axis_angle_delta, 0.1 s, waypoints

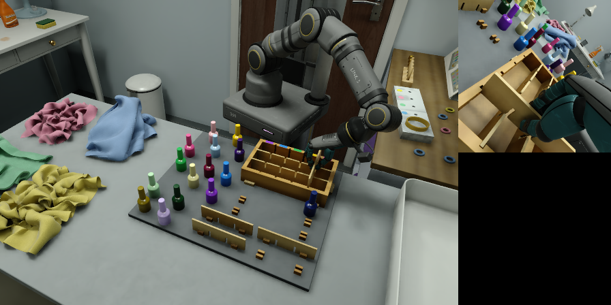R 298 346 860, 0 -8 -100, 30 -95 7, 1, tips 13 32 104, 18 45 105, 3 45 105. Base. Camera 948 589 1439, -59 -50 -64, -65 76 1

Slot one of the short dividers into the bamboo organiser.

position: 0.2 0.4 -0.2; rotation: 0.75 0.66 0.04 0.1; gripper: 0.0; thumb: 0.1 0.4 -0.1; index: 0.0 -0.3 0.0; middle: 0.0 -0.1 -0.1
base: 0.1 0.0 -0.1
